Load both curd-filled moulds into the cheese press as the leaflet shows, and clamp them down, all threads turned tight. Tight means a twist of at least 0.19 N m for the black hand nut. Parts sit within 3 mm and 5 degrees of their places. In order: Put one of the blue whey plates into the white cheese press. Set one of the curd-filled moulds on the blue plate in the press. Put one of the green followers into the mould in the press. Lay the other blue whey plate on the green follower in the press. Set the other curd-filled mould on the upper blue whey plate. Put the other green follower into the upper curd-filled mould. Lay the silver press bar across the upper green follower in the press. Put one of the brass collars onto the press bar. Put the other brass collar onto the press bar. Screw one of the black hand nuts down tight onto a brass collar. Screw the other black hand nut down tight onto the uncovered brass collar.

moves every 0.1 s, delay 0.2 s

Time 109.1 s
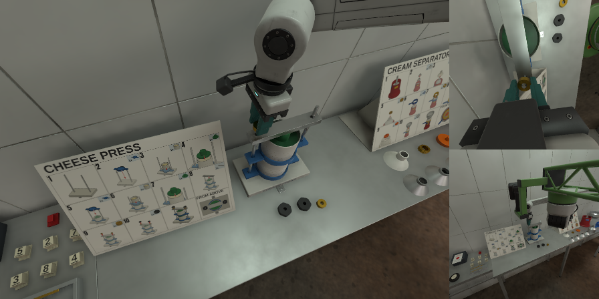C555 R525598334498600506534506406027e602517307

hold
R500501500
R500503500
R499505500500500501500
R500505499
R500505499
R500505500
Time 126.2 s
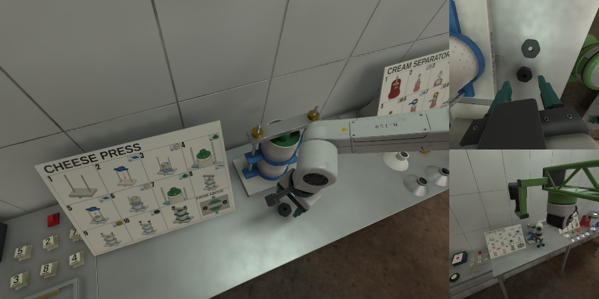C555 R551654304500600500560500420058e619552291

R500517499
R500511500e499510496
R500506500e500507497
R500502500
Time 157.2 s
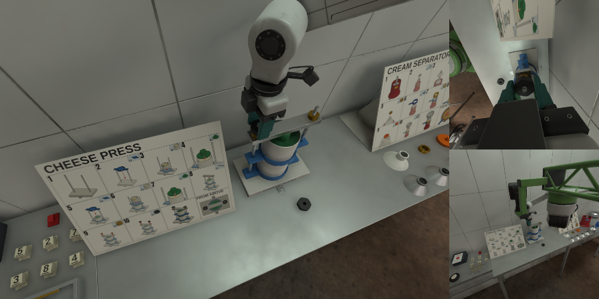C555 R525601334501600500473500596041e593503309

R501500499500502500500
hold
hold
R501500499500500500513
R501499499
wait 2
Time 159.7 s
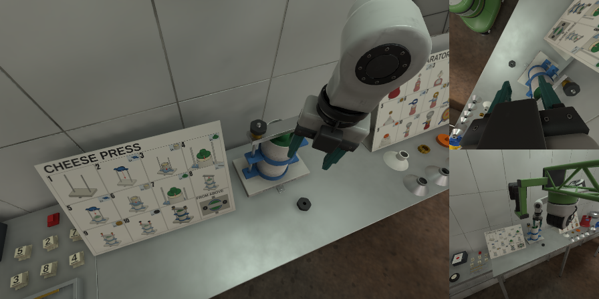C555 R549591304499600500404499526058e622497288

R520527488500461500500
R518533494499462500500
R515540501500462500500
R513546506500461500500
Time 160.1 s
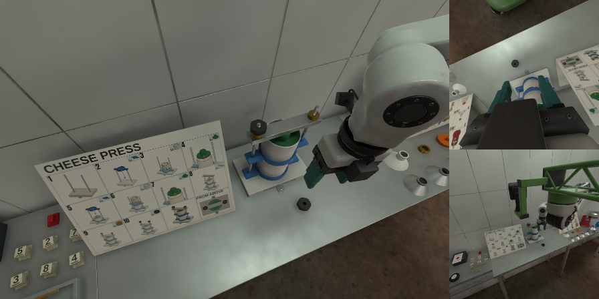C555 R557602298499600500404499471058e628504284

R512549510500462500500
R511551513501463499500
R510552514501463500500
R509550513500464500500
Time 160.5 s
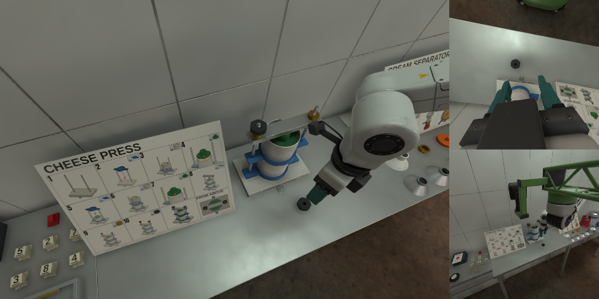C555 R563623302500600500434500425058e628517287

R508543512500469500500
R506534510501475500500e499530500
R504523506501483500500e502526496
R503514503501490500500
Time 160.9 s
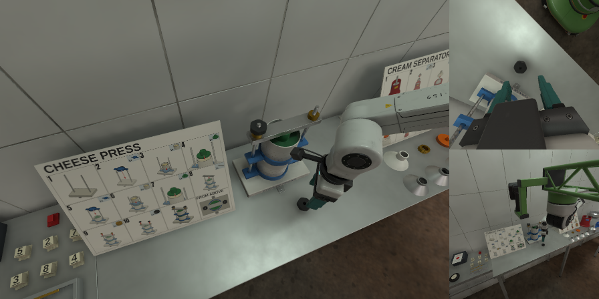C555 R566641307500600500473499404058e626528290

R501506502
R500502501500499500500
hold
hold
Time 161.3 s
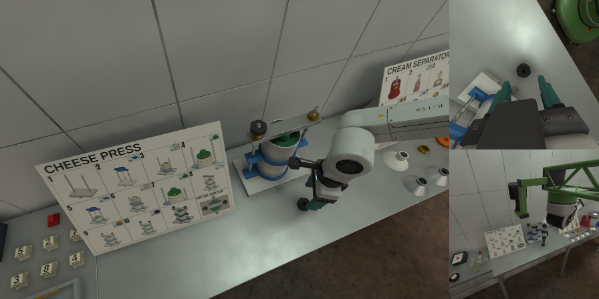C555 R566646308500600500482500402058e626533290

hold
R501509500e503514495
R501520500e505529490
R501528500500499500500e501531493
R500529500
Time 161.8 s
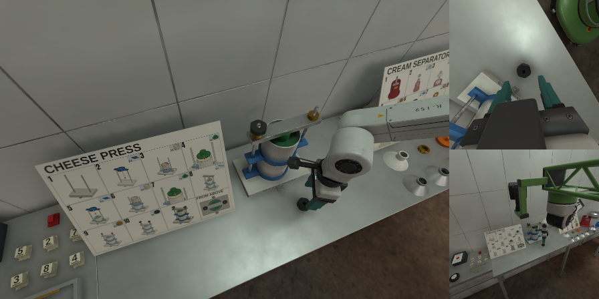C555 R567648308500600500482500402058e627538288

R500527500
R500523500e498523494
R500517500e501523490
R500512500e502519490
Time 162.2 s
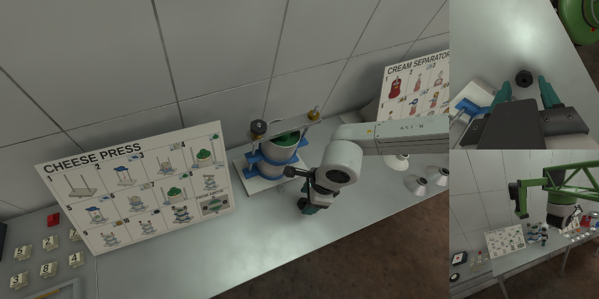C555 R567660308500600500483500401058e625548287

hold
hold
hold
R500500500500500500460
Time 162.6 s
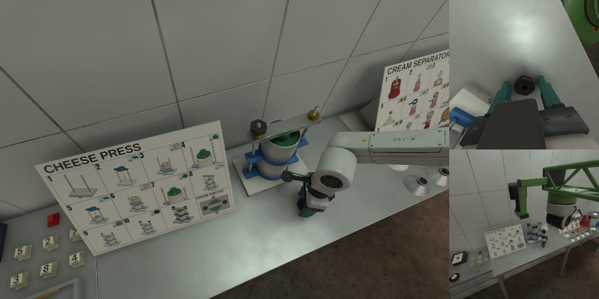C555 R567664308500600500483500401058e626553284

R500500500500500500460
R500500499500500500460
hold
R500500500500500500460
R500500500500500500460
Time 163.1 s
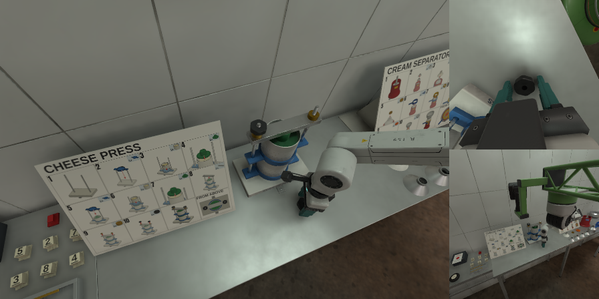C555 R567664308500600500483500401045e626553284

R500500500500500500490
R500500500500500500490
R500500500500500500490
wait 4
R500489500500499500500
R500477502500496500500
R501466505500487500500
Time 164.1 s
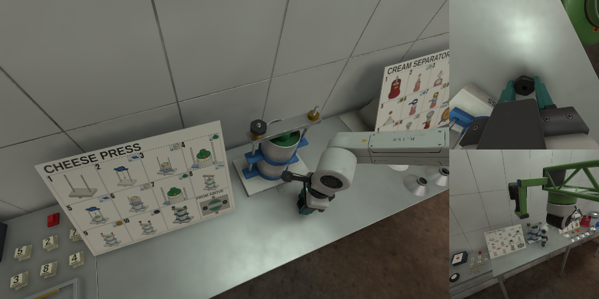C555 R567664308500600500483500401041e626552284

R501461509500478500500
R501456513500470500500
R501453515500465500500
R501451515500462500500e500456505
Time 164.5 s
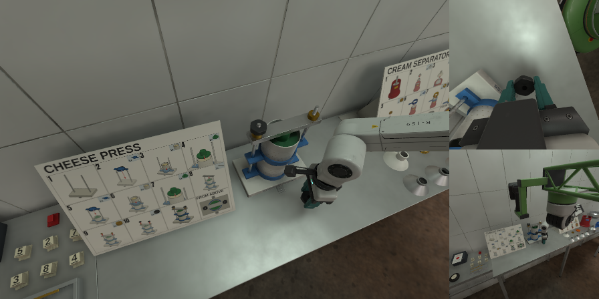C555 R567649311500600500506500400041e627537288

R500451515500462500500e501460500
R501452515500462500500
R502452516500462499500
R501453516500462499500
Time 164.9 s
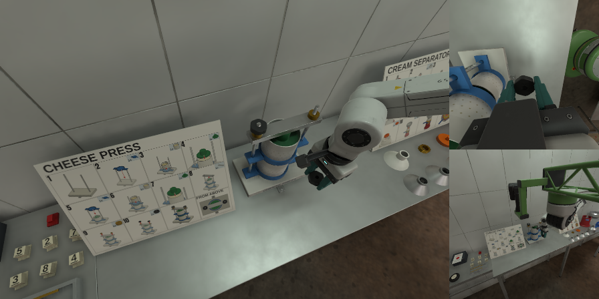C555 R567628317500600500557500418041e627519288

R501452516500462500500
R501453517499462500500
R500454519499462500500
R497458526500463500500
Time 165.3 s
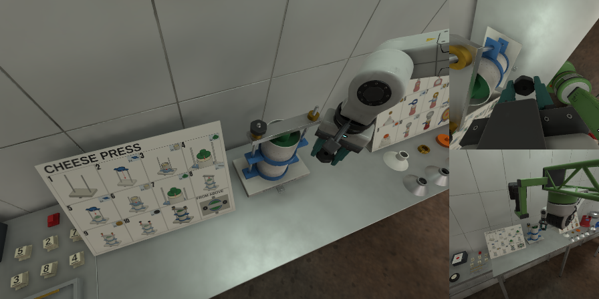C555 R568609324500600500591500460041e627506286

R495464534501464500500
R491475542500467499500
R488486546500472499500
R488495542500480500500
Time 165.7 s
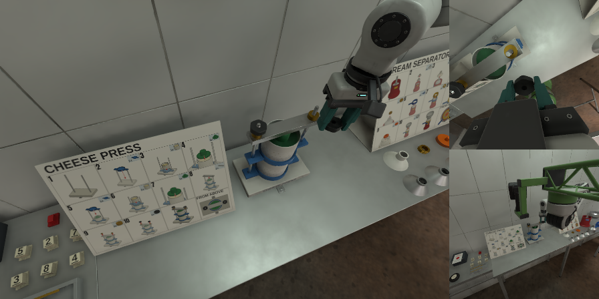C555 R567593336500600500599500511041e624503288

R490500533501487500500
R493502522501493500500
R495502514501496500500
hold
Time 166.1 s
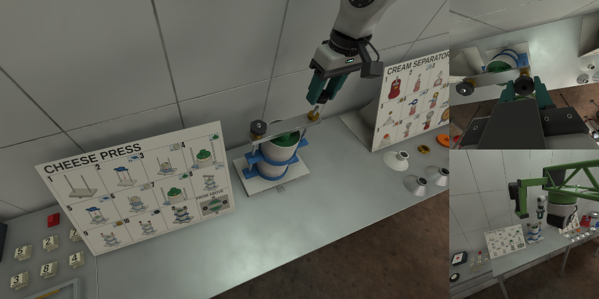C555 R562591352500600500593500537041e616508296

hold
R501500500
hold
hold
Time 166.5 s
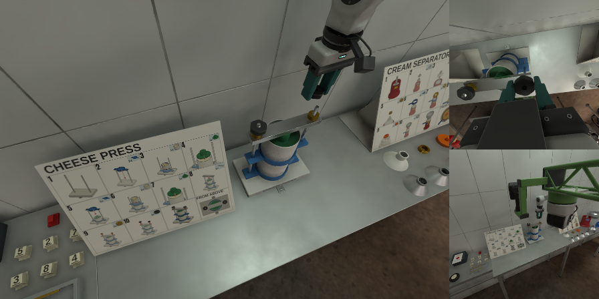C555 R561591355500600500592500539041e615508297

hold
hold
R503501490500498500500
R506503481500496500500
R506506482
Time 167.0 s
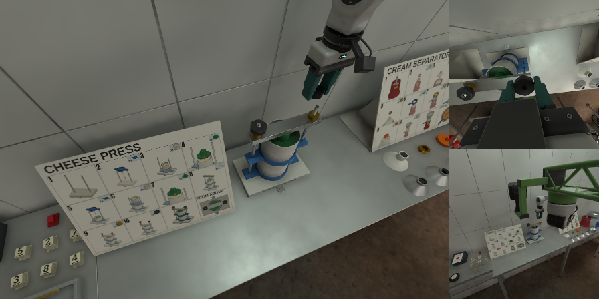C555 R562592354500600500592500540041e616508296

R503508490
R501509496499499500500
R500508498
R500505499
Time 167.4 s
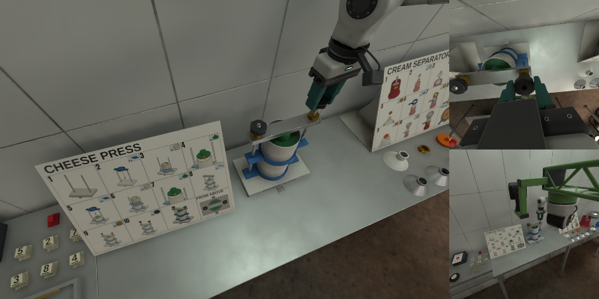C555 R563595349500600500591500543041e619509294

hold
hold
R500504500
R500507500
R500508500
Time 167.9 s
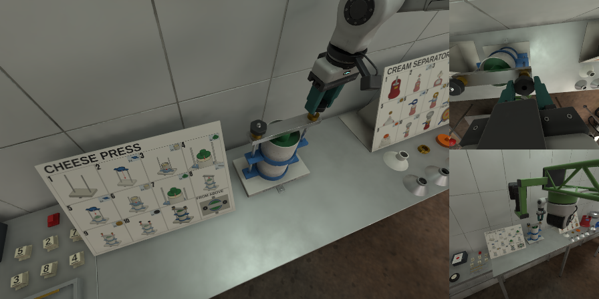C555 R563596348500600500590500543041e619510294

R500505500
R500504500
R500502500500504499500
R500501500500525500500
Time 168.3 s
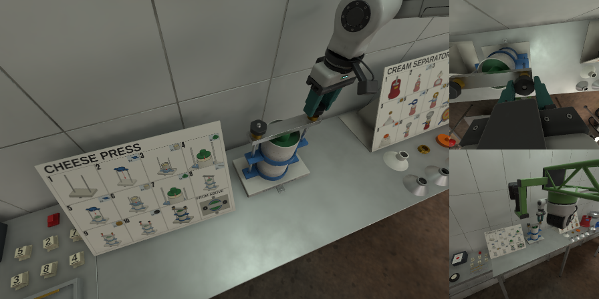C555 R563599348500600500590500543041e619512295

R500501500501547500500
R500501500501559500500
R500501500500562500500
R500501500500563500500e494489502
